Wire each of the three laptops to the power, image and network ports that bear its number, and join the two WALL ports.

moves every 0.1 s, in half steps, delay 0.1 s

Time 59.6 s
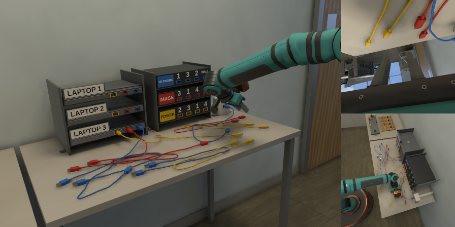C518 R578605570565564540448499585034

R507526495
hold
hold
hold
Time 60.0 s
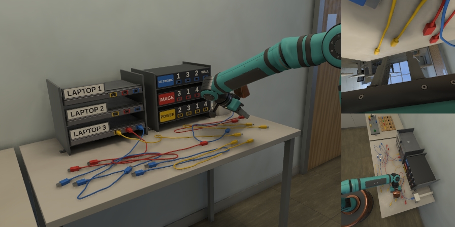C518 R579611569569565531459500591034

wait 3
R503498499
hold
hold
R519514506501502498500
R534530513501504498500
R539544515
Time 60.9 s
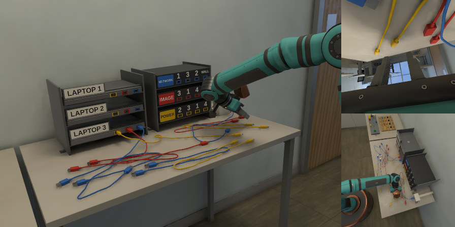C518 R579611569570565531459500591034

R532546512
R520538504
R510530502
R504518500
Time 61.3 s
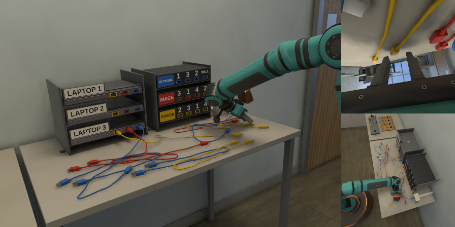C518 R584619571571564530461500592034

R503508499502500501466
hold
hold
hold
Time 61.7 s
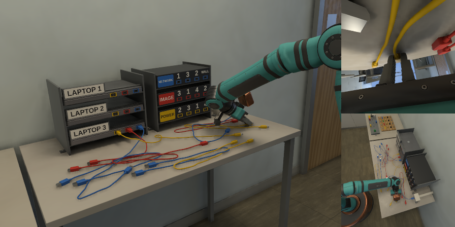C518 R585621571570564530461500592012

R501496498
R501488498
R501476498
R503460499
